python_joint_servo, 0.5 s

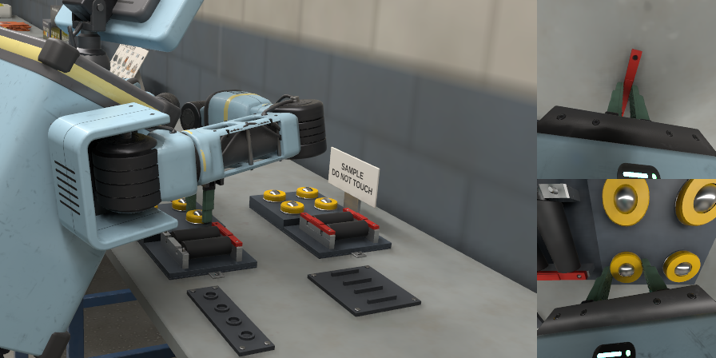R joints 126 3 -97 98 96 -83 94, 406 66 50, -1 -1 -100, -1 100 -1, 52. L joints 115 64 -92 109 86 -85 -45, 477 344 13, -1 0 -100, 100 0 -1, 13. Torso joints 374. Base. Camera -415 -1163 564, 61 74 -28, 78 -62 6
right.servo_j([2.195, 0.047, -1.702, 1.714, 1.672, -1.441, 1.646])
right.gripper.move(0.052)
left.servo_j([2.002, 1.123, -1.602, 1.905, 1.506, -1.487, -0.784])
left.gripper.move(0.013)
torso.move(0.374)
base.move(0.000, 0.000, 0.000)

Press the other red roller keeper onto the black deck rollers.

right.servo_j([2.198, 0.048, -1.697, 1.715, 1.675, -1.444, 1.646])
right.gripper.move(0.042)
left.servo_j([2.002, 1.123, -1.603, 1.906, 1.505, -1.486, -0.784])
left.gripper.move(0.000)
